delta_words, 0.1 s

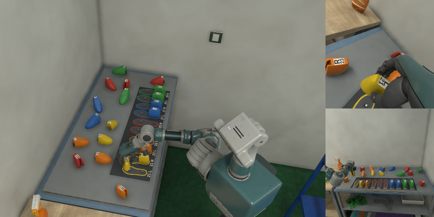R -102 1372 1040, -1 100 -2, -99 -2 -16, 30, tips 15 25 124, 24 69 125, 6 70 125, -10 43 56, -22 42 51. Base. Camera 1519, 5 68 73, 100 -7 0

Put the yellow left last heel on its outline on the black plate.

R right 10 up 1 away 4 ccw 9 close 14t503534487i498482494m499482493r500500500l501500500 B500500500
